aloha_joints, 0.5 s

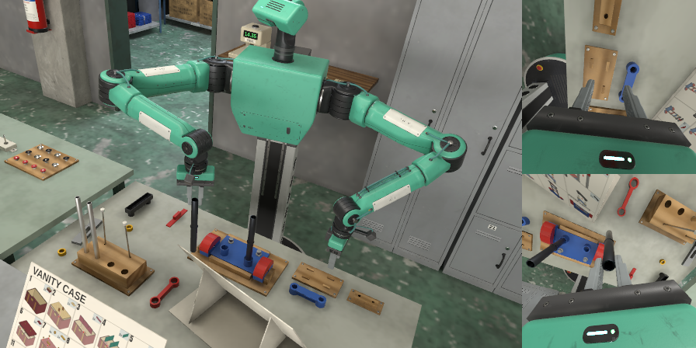R joints 95 36 -99 107 -89 83 49, 551 -129 322, 0 -1 -100, 36 -93 1, 21. L joints 85 64 -116 115 73 -64 -47, 466 340 152, 0 0 -100, 98 -22 0, 50. Torso joints 715. Base. Camera 1537 269 1141, -82 -16 -55, -26 96 10
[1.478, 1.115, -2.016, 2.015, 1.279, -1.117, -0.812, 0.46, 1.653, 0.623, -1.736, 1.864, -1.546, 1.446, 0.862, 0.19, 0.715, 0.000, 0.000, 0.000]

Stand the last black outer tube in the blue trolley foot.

[1.478, 1.115, -2.016, 2.015, 1.279, -1.117, -0.812, 0.46, 1.621, 0.493, -1.734, 2.029, -1.592, 1.429, 1.437, 0.00, 0.715, 0.000, 0.000, 0.000]
